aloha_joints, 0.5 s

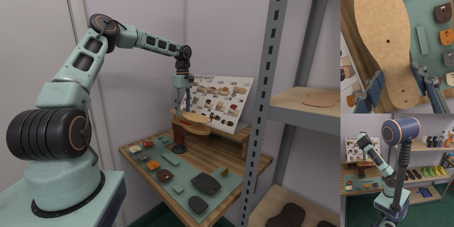R joints -6 48 -58 77 40 76 84, 542 -257 1043, 0 -1 -100, -70 72 0, 57. Torso joints 375. Base. Camera -234 -275 1284, 94 11 -32, 10 -99 -4
[-0.112, 0.829, -1.006, 1.347, 0.692, 1.329, 1.470, 0.42, 0.375, 0.000, 0.000, 0.000]

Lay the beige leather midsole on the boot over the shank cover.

[-0.113, 0.839, -1.001, 1.358, 0.696, 1.306, 1.467, 0.35, 0.375, 0.000, 0.000, 0.000]
